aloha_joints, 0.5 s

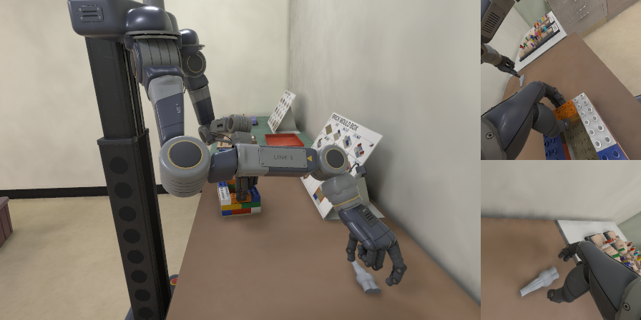R joints 62 51 -85 72 16 -67 72, 549 -425 53, 0 0 -100, 64 -77 0, 71, tips 15 4 124, 23 90 126, 6 90 125, -10 40 66, -22 39 60. L joints 35 16 -93 104 30 -68 -19, 267 -97 69, -4 0 -100, -17 99 0, 25, tips 14 -26 124, 23 -67 125, 7 -67 124, -10 -43 56, -22 -42 51. Torso joints 638. Base. Camera 293 -917 465, -2 95 -32, 100 1 -3
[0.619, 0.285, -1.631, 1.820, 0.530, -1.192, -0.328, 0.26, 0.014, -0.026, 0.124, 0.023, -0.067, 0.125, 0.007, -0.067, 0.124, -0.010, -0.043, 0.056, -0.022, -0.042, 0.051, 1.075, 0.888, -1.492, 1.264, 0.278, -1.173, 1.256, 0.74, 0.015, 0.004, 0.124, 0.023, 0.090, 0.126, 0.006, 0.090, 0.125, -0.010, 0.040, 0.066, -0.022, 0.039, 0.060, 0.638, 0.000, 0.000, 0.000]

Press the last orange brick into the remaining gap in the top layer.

[0.661, 0.275, -1.675, 1.781, 0.529, -1.152, -0.354, 0.11, 0.018, -0.060, 0.111, 0.021, -0.051, 0.120, 0.006, -0.050, 0.117, -0.011, -0.042, 0.056, -0.021, -0.041, 0.052, 1.073, 0.890, -1.490, 1.261, 0.280, -1.172, 1.255, 0.74, 0.015, 0.003, 0.124, 0.023, 0.089, 0.126, 0.006, 0.090, 0.125, -0.010, 0.040, 0.066, -0.021, 0.039, 0.060, 0.638, 0.000, 0.000, 0.000]
